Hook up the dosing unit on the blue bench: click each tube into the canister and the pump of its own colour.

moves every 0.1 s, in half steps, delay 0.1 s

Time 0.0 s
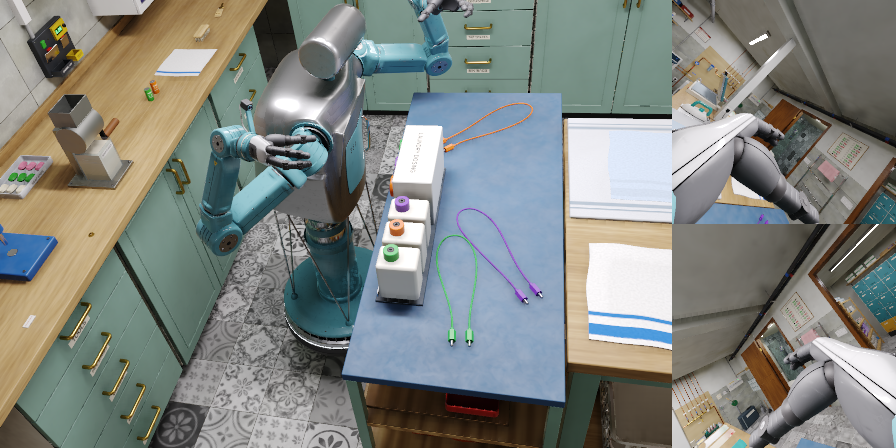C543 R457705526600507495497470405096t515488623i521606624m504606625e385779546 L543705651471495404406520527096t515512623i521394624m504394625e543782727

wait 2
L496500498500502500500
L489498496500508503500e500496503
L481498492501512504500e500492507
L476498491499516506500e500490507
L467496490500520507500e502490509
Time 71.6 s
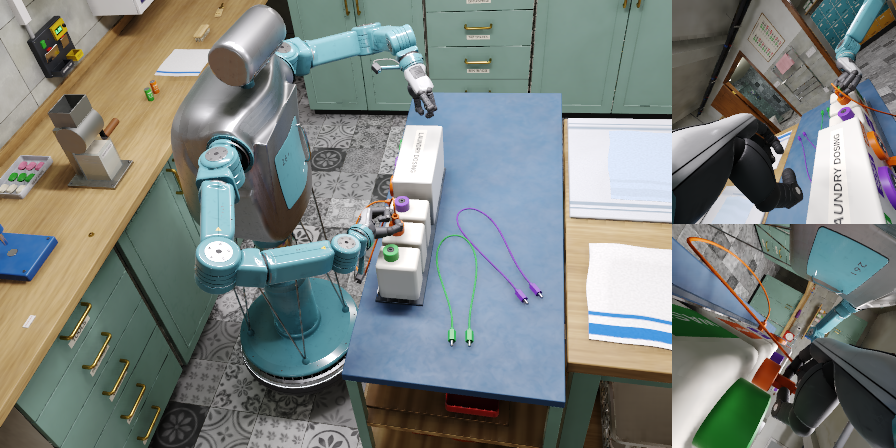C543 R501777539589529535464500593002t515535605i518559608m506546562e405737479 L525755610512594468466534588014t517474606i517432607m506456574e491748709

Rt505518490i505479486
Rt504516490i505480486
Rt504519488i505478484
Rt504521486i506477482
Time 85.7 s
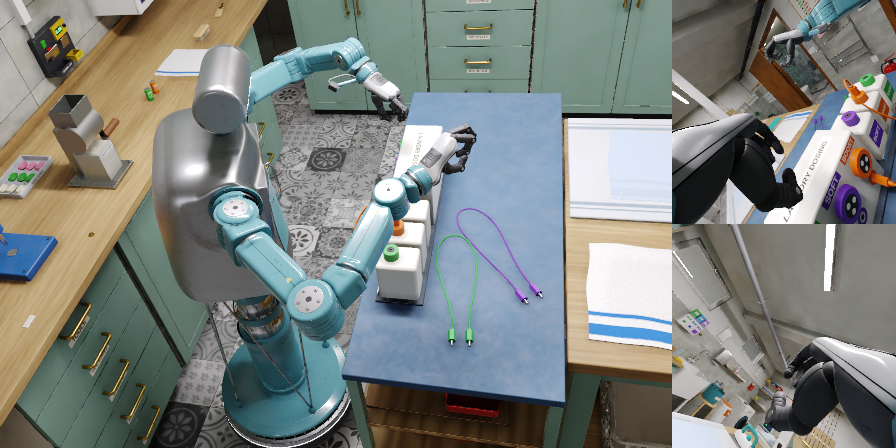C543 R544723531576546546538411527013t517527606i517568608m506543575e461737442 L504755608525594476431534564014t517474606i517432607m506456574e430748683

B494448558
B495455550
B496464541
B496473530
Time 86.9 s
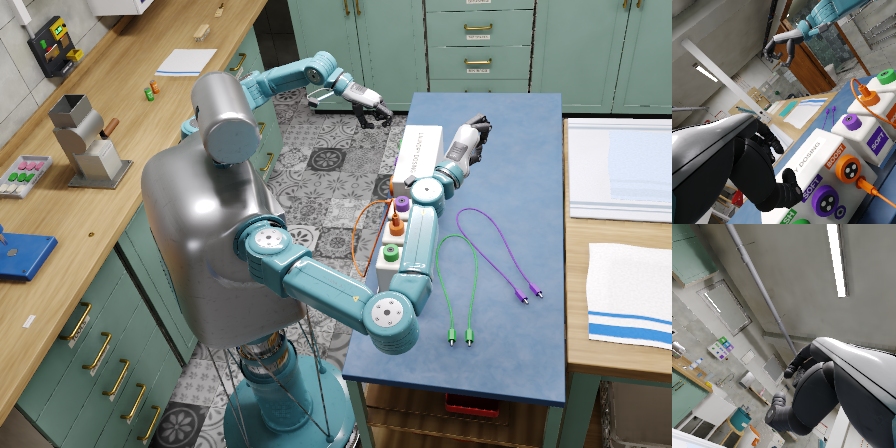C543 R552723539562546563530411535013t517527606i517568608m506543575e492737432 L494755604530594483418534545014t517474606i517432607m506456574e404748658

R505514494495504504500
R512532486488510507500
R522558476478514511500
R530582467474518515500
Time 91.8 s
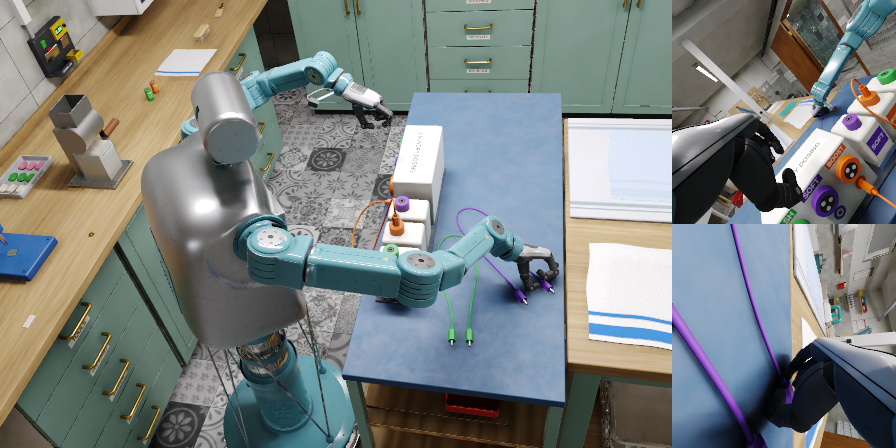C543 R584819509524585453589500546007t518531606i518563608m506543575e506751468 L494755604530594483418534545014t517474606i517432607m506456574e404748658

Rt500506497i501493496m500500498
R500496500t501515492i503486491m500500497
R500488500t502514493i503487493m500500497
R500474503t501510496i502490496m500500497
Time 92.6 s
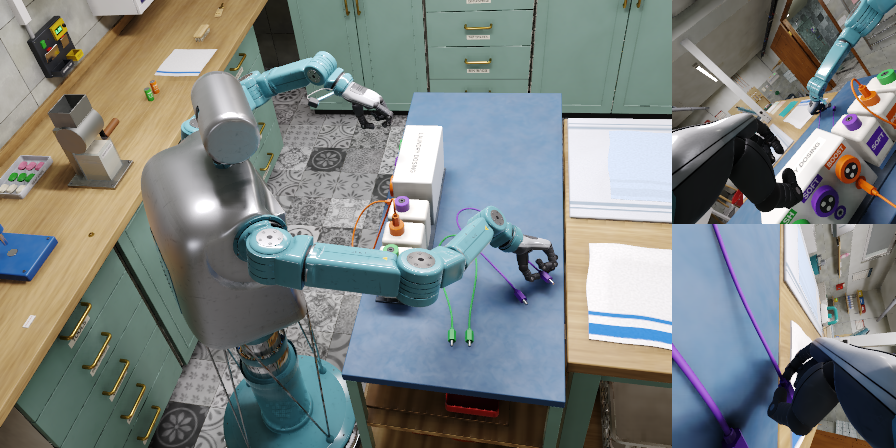C543 R583810510524585453589500546004t518533606i519560607m506543569e507748466 L494755604530594483418534545014t517474606i517432607m506456574e404748658

R496464508m500500497
R498480504
Rm500500497
hold
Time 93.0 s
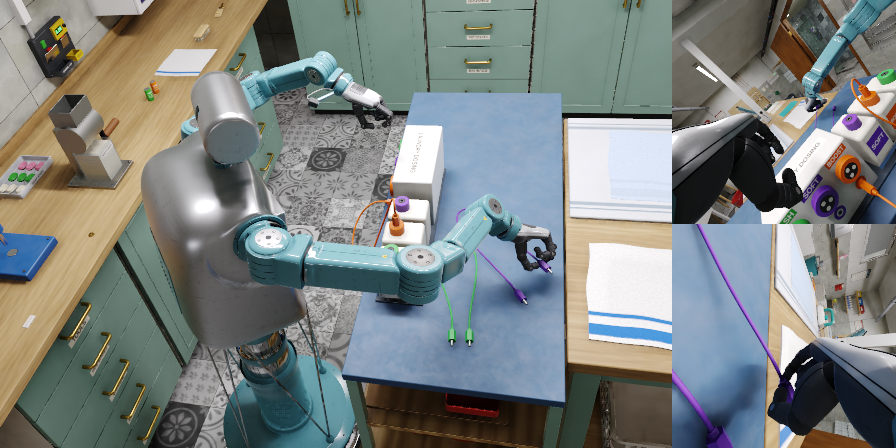C543 R582804511524585453589500546004t518533606i519560607m506543566e507744465 L494755604530594483418534545014t517474606i517432607m506456574e404748658

R500500500
R498498501m500501498
R497484502506498505500
R492470506511498512500
R474456522517496520500e499472486
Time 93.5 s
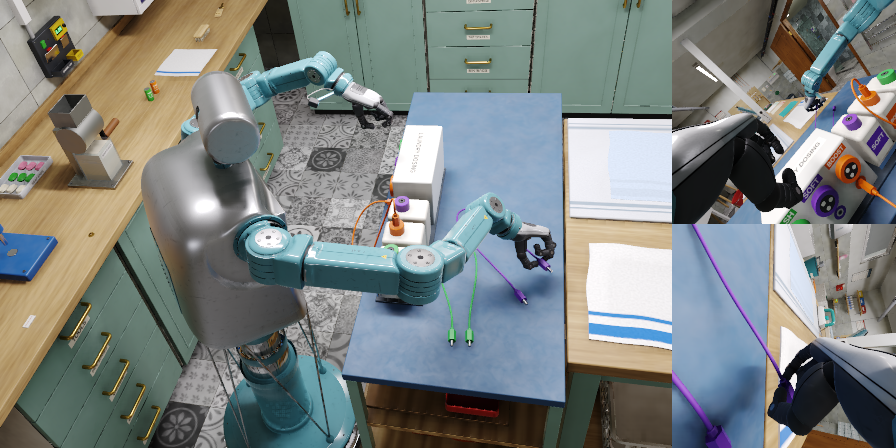C543 R582802512523587455588501547004t518533606i519560607m506544563e507744465 L494755604530594483418534545014t517474606i517432607m506456574e404748658

R454452542522494526500e499470486
R438460554526492528500t501510495i501489495m500501500e500478490
R432474559526492528500t501512493i502487493
R430482560526492528500t502515492i503485492
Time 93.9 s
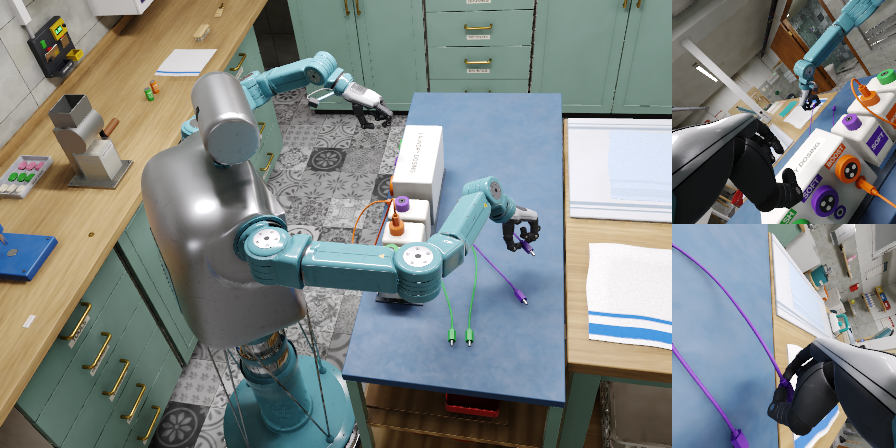C543 R571793522508596471585508552004t518533606i518559607m506545563e507739462 L494755604530594483418534545014t517474606i517432607m506456574e404748658

R429488559526492528500t501514492i503486492
R429490559528492527500t501514492
R426492558529492528500t501517491i504484490
R424488555527492529500t501519489i504482488
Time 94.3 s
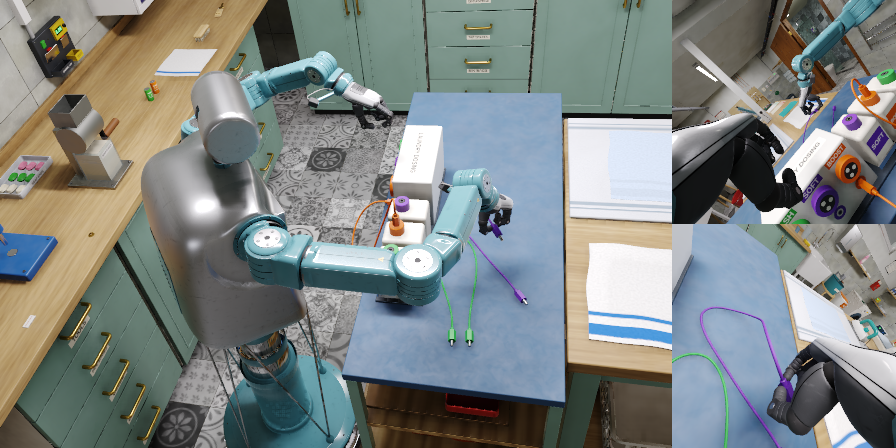C543 R555791535490599491580514559004t519533605i518559607m506545563e507739461 L494755604530594483418534545014t517474606i517432607m506456574e404747658

R424482552526492528500t501516491i504484490e498504494
R426476551528492527500t501518489i504482488e497502490
R428468547529492525500t501520488i504480487
R429462542529490525500t501519489i504481488
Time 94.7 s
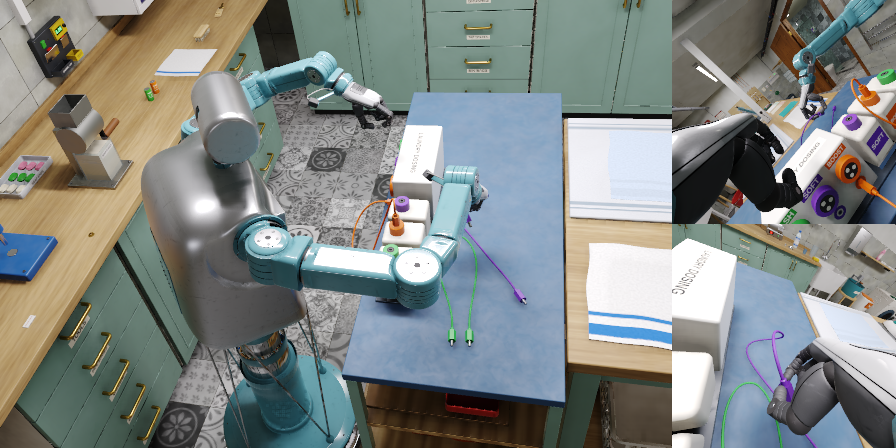C543 R538786547471595509573516567003t519534605i518559607m506545563e506741459 L494755604530594483418534545014t517474606i517432607m506456574e404748658

R429454539528490527500t500516491i503483489
R431448535528492527500i503482487
R432442529528492524500t501515492i503485490
R434440522528490524500t502516491i503484490
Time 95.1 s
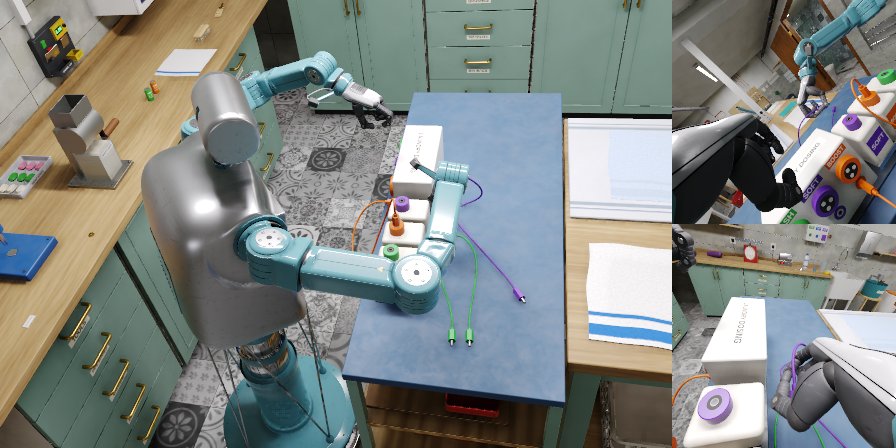C543 R523776556453585526566514574000t519541602i520552604m506545563e505742458 L494755604530594483418534545014t517474606i517432607m506456574e404748658

R446450515523492520500t498498504i499499503m500498512
R473474508513496510500t499500503i500498502
Rt499501503i500497501
R500502500501500502500t499503501i500496499
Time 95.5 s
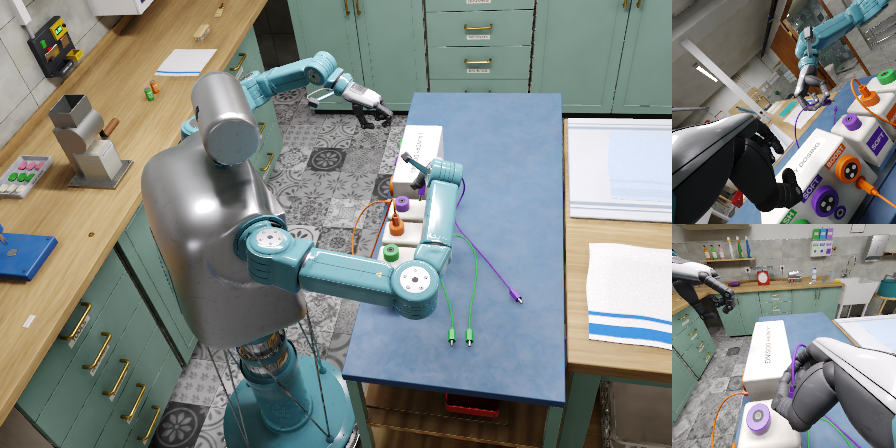C543 R513767559443575534561511579000t518540606i519552608m506543573e505744455 L494755604530594483418534545014t517474606i517432607m506456574e404748658

Rt500504500i501496498
R500500500t500505500i501496498
hold
Rt500505499
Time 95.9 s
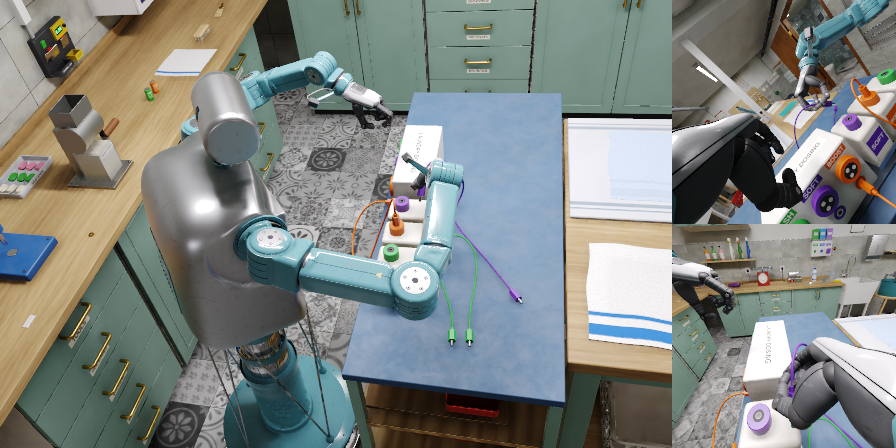C543 R513767559443575534561511578000t518541608i519552609m506543574e504744455 L494755604530594483418534545014t517474606i517432607m506456574e404748658

Rt501505496i501495496
Rt502514490i503487490m500500497
Rt504522483i505480483
Rt504524481i505478481m500500497
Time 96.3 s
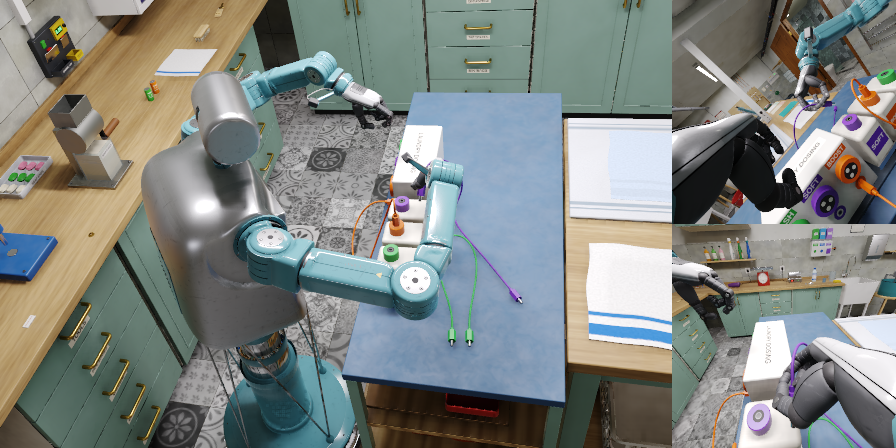C543 R513767559443575534561511579000t517542607i519552608m506543573e504744455 L494755604530594483418534545014t517474606i517432607m506456574e404748658

Rt505524481m500500497
Rm500500497
Rm500500497
Rm500500497
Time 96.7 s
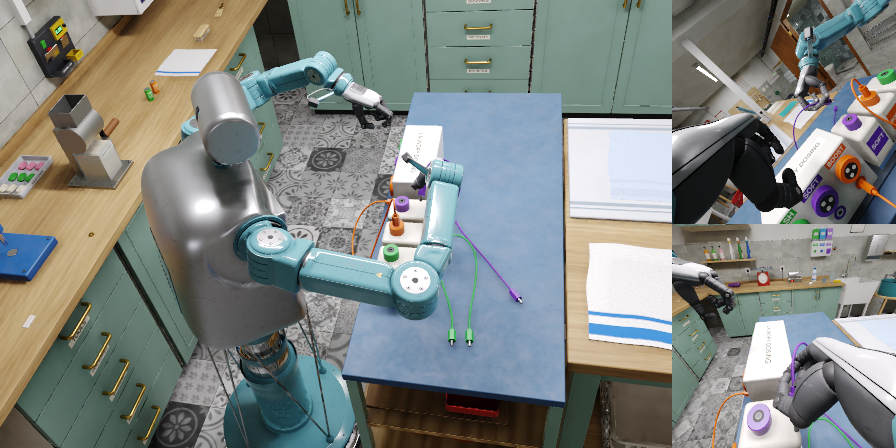C543 R513767559443575534561511579000t517543607i519551608m507544569e504744455 L494755604530594483418534545014t517474606i517432607m506456574e404748658

Rm500500497
Rm500500497
Rm500500497
Rm500500497
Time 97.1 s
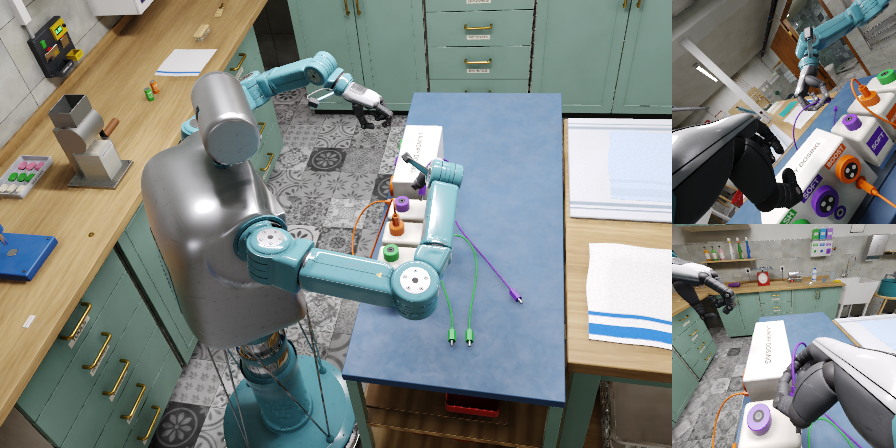C543 R513767559443575534561511579000t517543607i519551608m507544566e504744455 L494755604530594483418534545014t517474606i517432607m506456574e404748658

Rm500501498
Rm500501498
Rm500501499
hold
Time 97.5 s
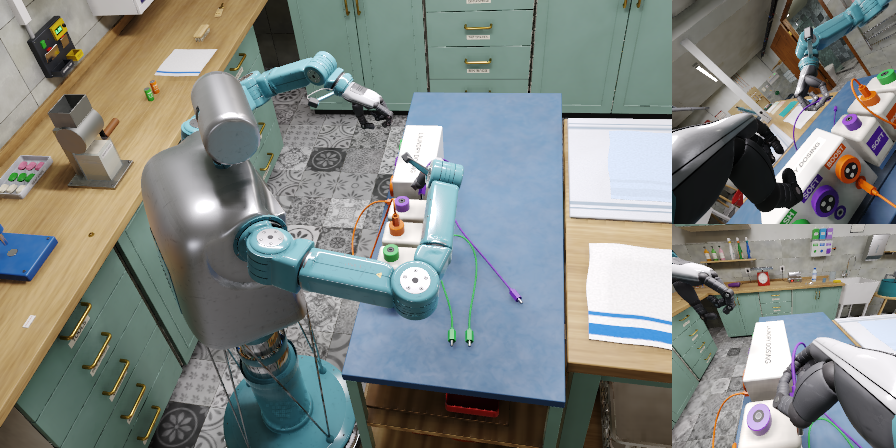C543 R513767559443575534561511579000t517543607i519551608m507545563e504744455 L494755604530594483418534545014t517474606i517432607m506456574e404748658

hold
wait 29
R510500497495500494500
R525500493490502490500
R548506487485504484500
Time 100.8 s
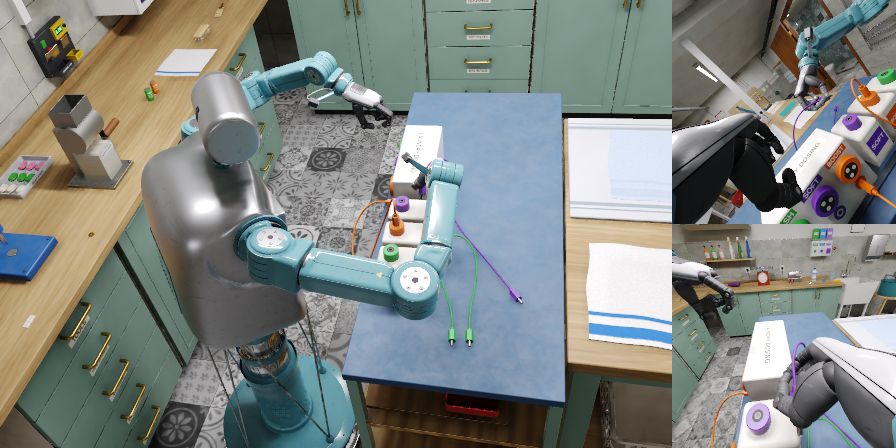C543 R514767559444576533561511578000t517543607i519551608m507545563e505744455 L494755604530594483418534545014t517474606i517432607m506456574e404748658

R564512479482504479500
R571520474479504476500
R568526474479506476500
R565532473477506477500
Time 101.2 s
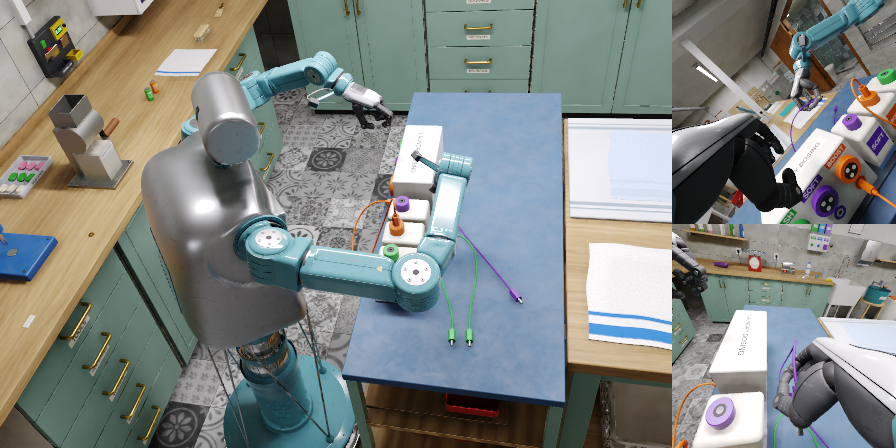C543 R527770554456586524565512575000t517543607i519551608m507545563e506741458 L494755604530594483418534545014t517474606i517432607m506456574e404748658

R565534473476506475500
R562536473478504474500
R559538473479504476500
R557542472479506476500
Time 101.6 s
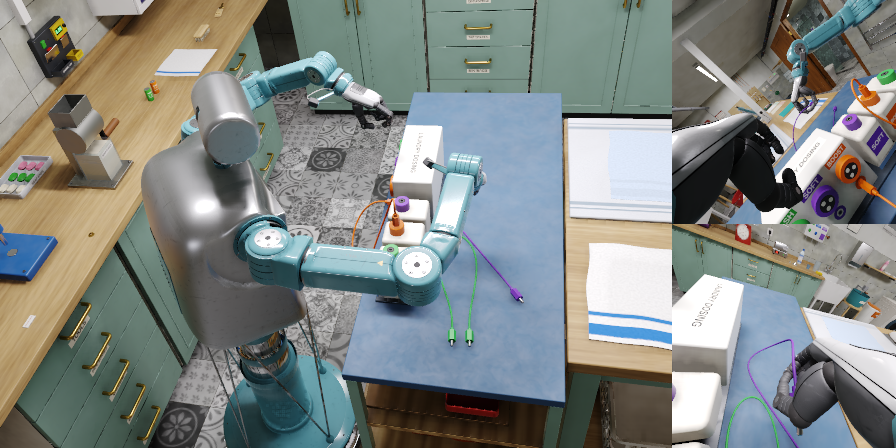C543 R541778548473596511570512571000t517543607i519551608m507545563e506740460 L494755604530594483418534545014t517474606i517432607m506456574e404748658

R557544472479506476500e503498510
R555548473479506476500e503500510
R555548476479504476500
R552552476479504476500
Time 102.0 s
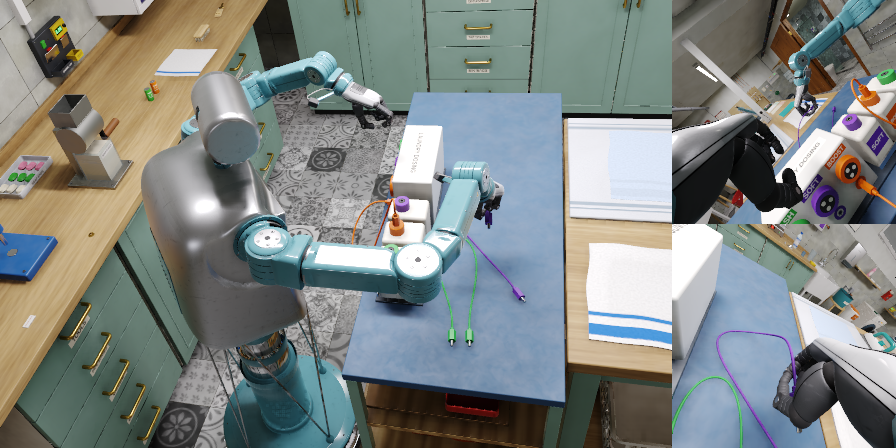C543 R554787541490599496574510566000t517543607i519551608m507545563e507740462 L494755604530594483418534545014t517474606i517432607m506456574e404748658

R552556476479506476500
R547558477479506476500
R544562479477504477500
R542566483478504474500
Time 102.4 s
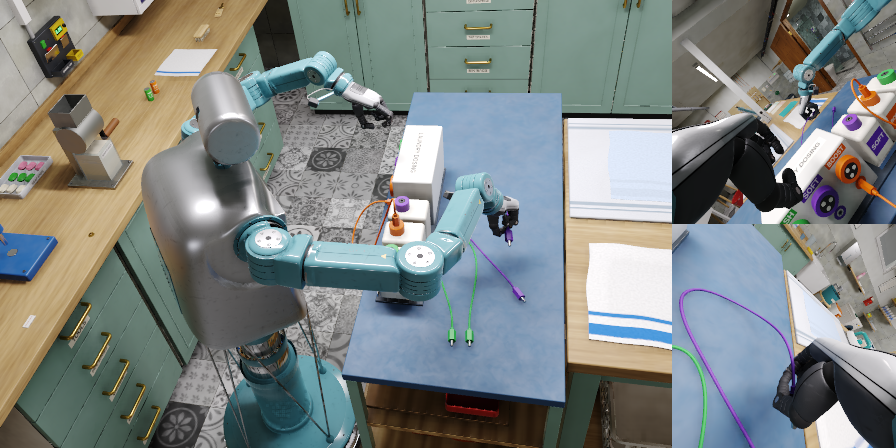C543 R565799536506598481578507562000t517543607i519551608m507545563e508743467 L494755604530594483418534545014t517474606i517432607m506456574e404748658

R536568488478506474500
R523562497479506476500
R511554504480504477500e499522541
R500538507484502482500
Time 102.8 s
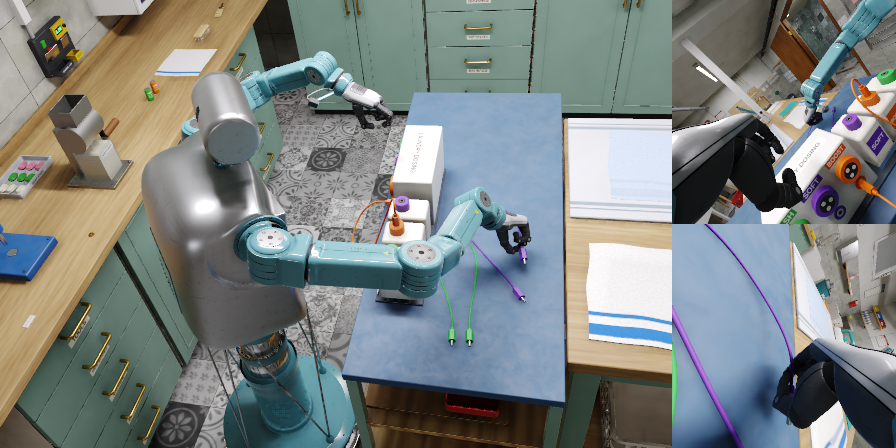C543 R573812532522591465581503558000t517543607i519551608m507545563e508750474 L494755604530594483418534545014t517474606i517432607m506456574e404748658

R499520508489502486500
R496510505
hold
hold
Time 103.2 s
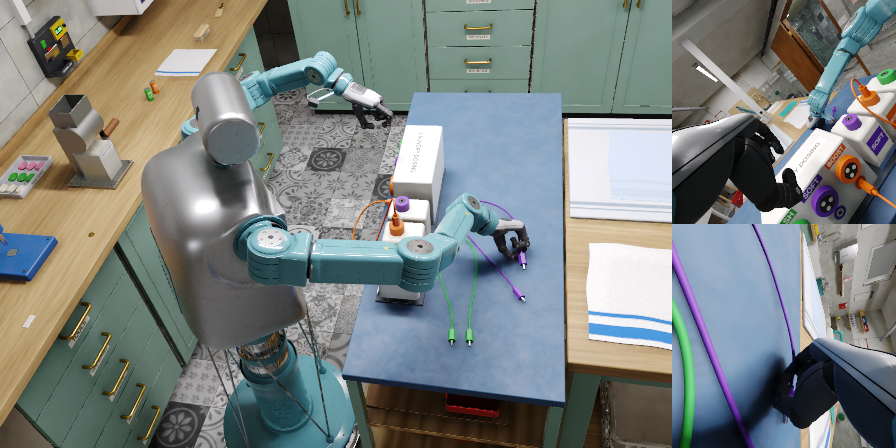C543 R574818533530585457582500557000t517543607i519551608m507545563e507752479 L494755604530594483418534545014t517474606i517432607m506456574e404748658

hold
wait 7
Rt504519485i504482485m500500501
R499500498t501502495i501499495m500499505
R496502498t499484500i498518499m500499506
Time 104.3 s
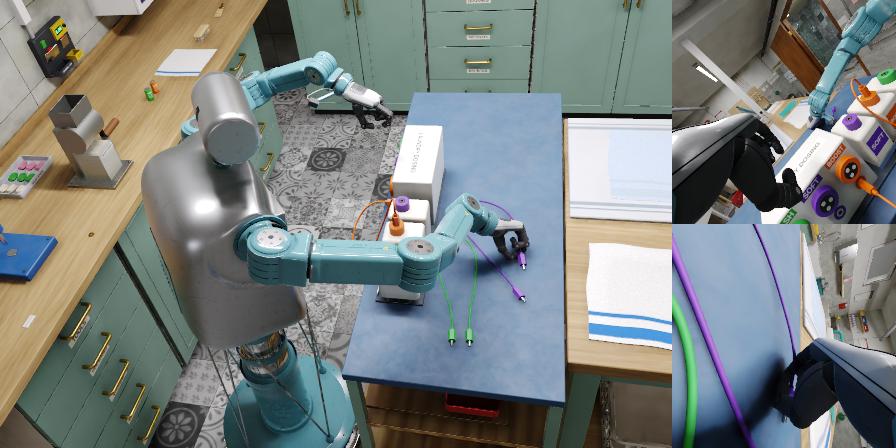C543 R574818533530585457582500557000t517543607i519551608m507545563e507752479 L494755604530594483418534545014t517474606i517432607m506456574e404748658

R494502499t498479499i497523500m500498508
R494502499t498478502m500499507
R494500499t500486502m500500506
R494502499t500494500
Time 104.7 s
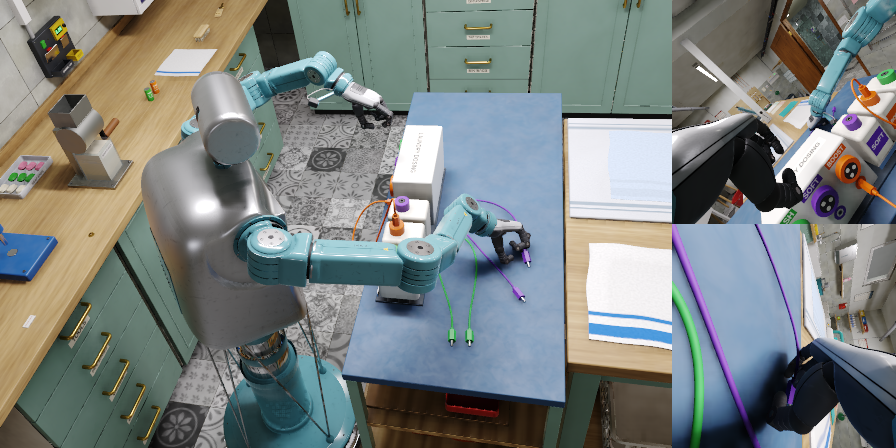C543 R573818533530585457582500557017t516525606i517571607m507543571e507752478 L494755604530594483418534545014t517474606i517432607m506456574e404748658

hold
R497500500t500500499
R497500500
hold
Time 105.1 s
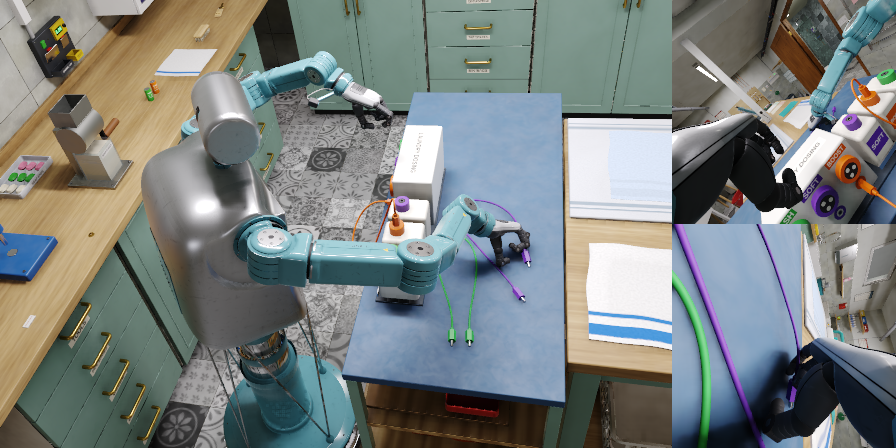C543 R572818533530585457582500557025t516519606i516575608m507543575e507752478 L494755604530594483418534545014t517474606i517432607m506456574e404748658

hold
hold
R502490499t499494503i499506503
R503480500t499489511i499511512
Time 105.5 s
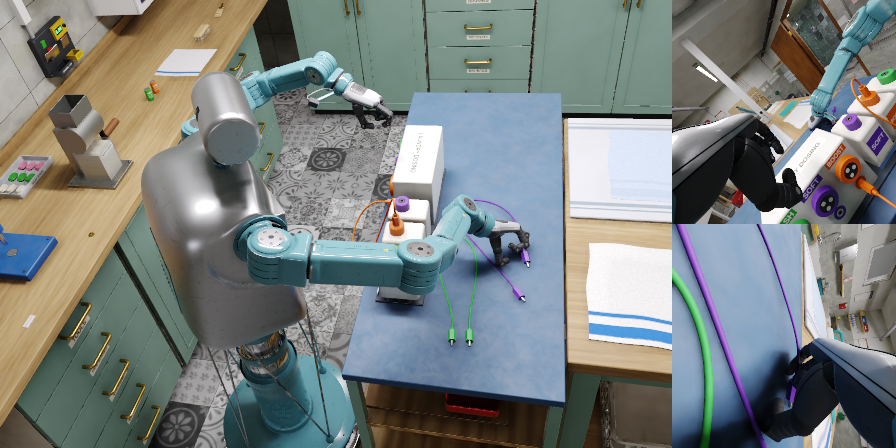C543 R571818533530585457582500557025t516519606i516575608m507543575e507752478 L494755604530594483418534545014t517474606i517432607m506456574e404748658

R506474501t499487514i499509512
R507478502i500505509
R508482504t499496505i500503504
R511486504t500499502i500503502
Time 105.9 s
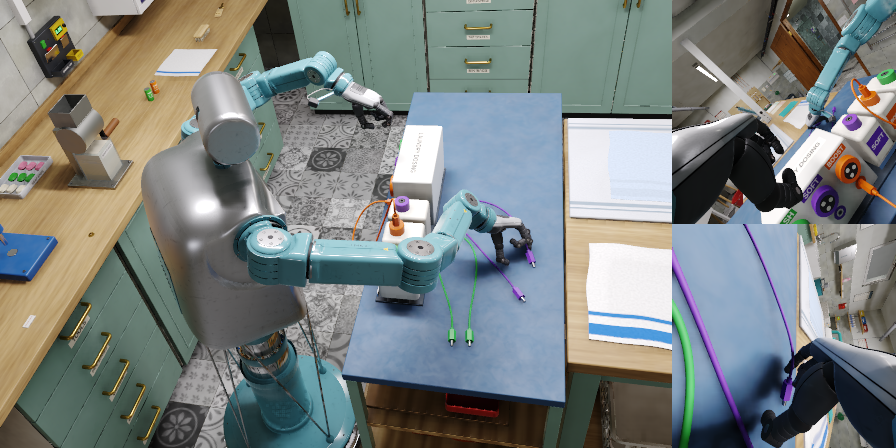C543 R572814533530585457582500557043t515507619i515585620m507543575e507750477 L494755604530594483418534545014t517474606i517432607m506456574e404748658

R510490503
R508496504
R505498504
R504500502
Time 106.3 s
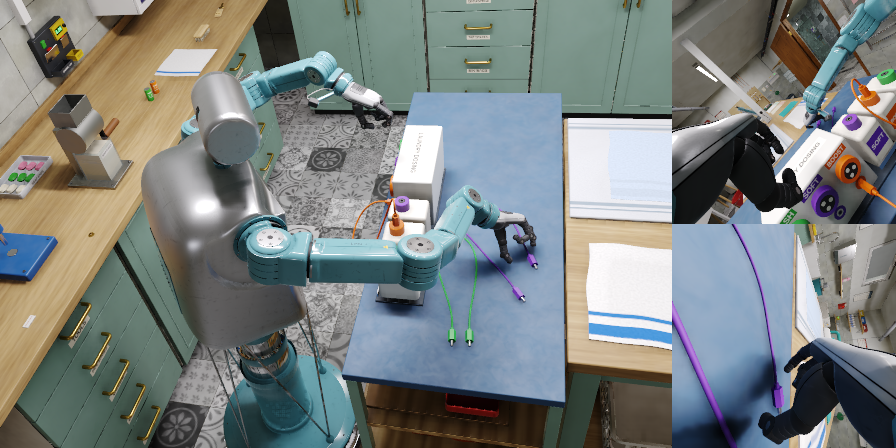C543 R574812534530585457582500557045t515506621i515588622m507543575e508750478 L494755604530594483418534545014t517474606i517432607m506456574e404748658

hold
hold
hold
R502498496500506500500t500504495i500494492
R507496492500514500500t501512485i501489486
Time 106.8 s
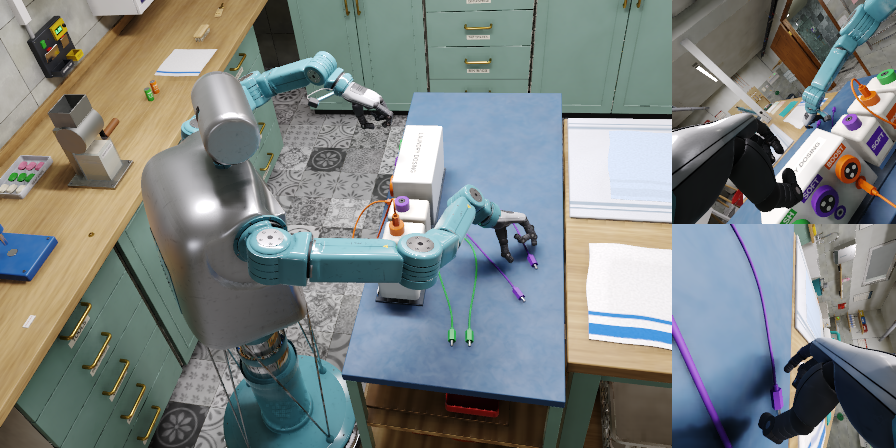C543 R575812534530585457582500557045t515506621i515588622m507543575e508750479 L494755604530594483418534545014t517474606i517432607m506456574e404748658

R513494488500522500500t501512486i501489487
R517492482498528501500t501510490i501490493
R517494480498530501500t501508496i501491498
R519496478500530500500t501505499i501495500
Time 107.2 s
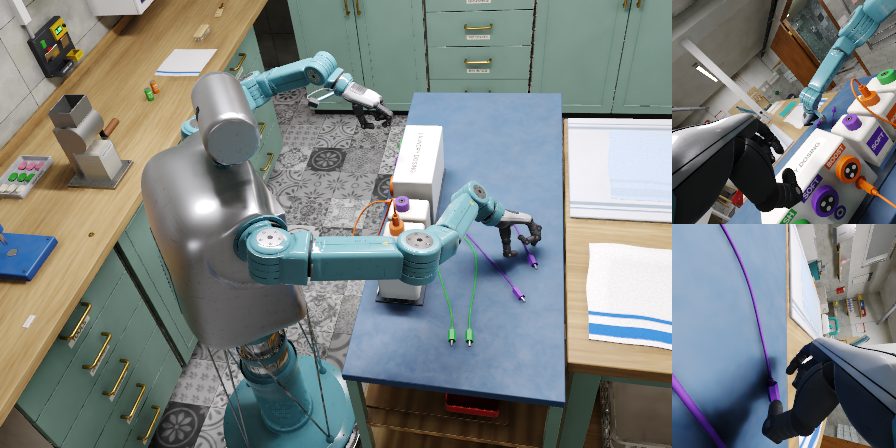C543 R577811531523585453590500544026t516518608i516575608m507543575e508750483 L494755604530594483418534545014t517474606i517432607m506456574e404748658

R517500482499530498500i501495500
R513504488499528498500
R508506494500522500500
R503506498500516500500t500502500
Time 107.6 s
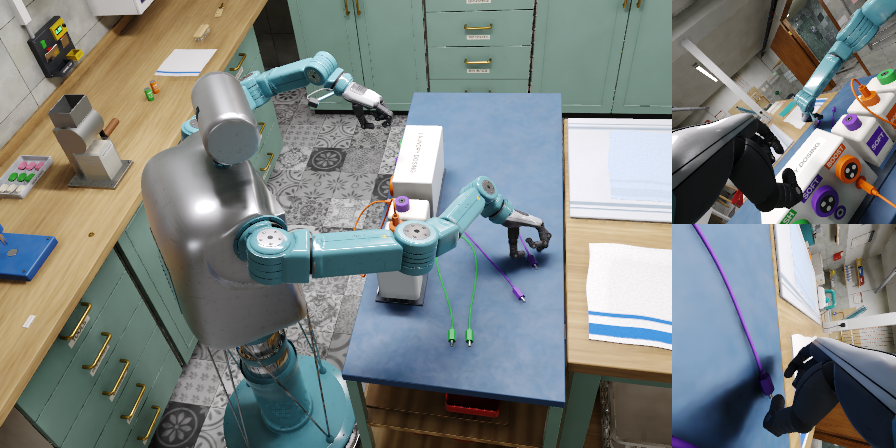C543 R580811527512585448597500524017t517523607i517568608m507543575e507751490 L494755604530594483418534545014t517474606i517432607m506456574e404748658

Rt500503500
hold
R502500499t500501499i500497499m500500499
Rt500501500i499500500
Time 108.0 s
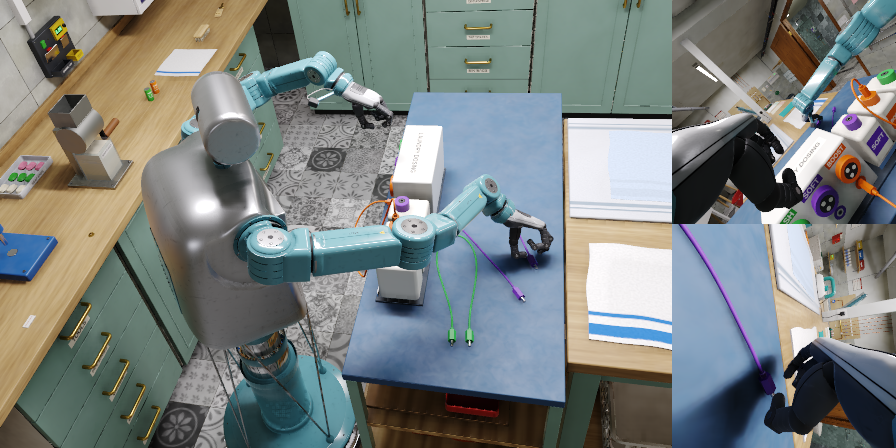C543 R580811527508585448599500516014t517526607i517567608m507543575e506751494 L494755604530594483418534545014t517474606i517432607m506456574e404748658

R500502500
R499516506500498500500i500501500m499500500
R500528510500496500500
R502532509
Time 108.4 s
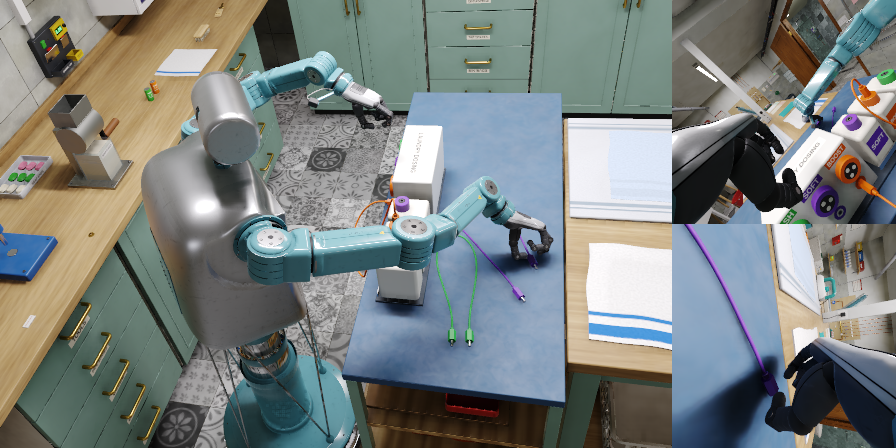C543 R580814528509585448598500517013t517527607i517567608m506543574e506752495 L494755604530594483418534545014t517474606i517432607m506456574e404748658

R500526503
R500518500
R500512500
hold
